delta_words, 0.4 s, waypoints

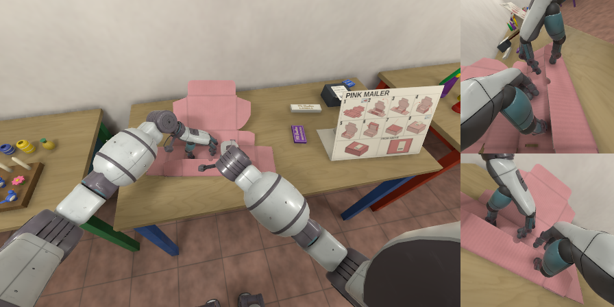R -9 703 456, 1 100 9, 2 -9 100, 35, tips 21 56 148, 38 108 158, 4 114 149. L -128 730 525, -1 100 1, -95 0 -31, 68, tips 20 -15 153, 30 -105 154, 6 -103 154. Base. Head -9 54. Camera 1532, 0 81 59, 100 0 0

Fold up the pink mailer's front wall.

R left 1 up 46 near 39 tipaway 3 close 4t508504499i500500500m500500500 L left 4 down 18 near 4 tipnear 1 open 9t503508500i500498500m500499501 B500500500
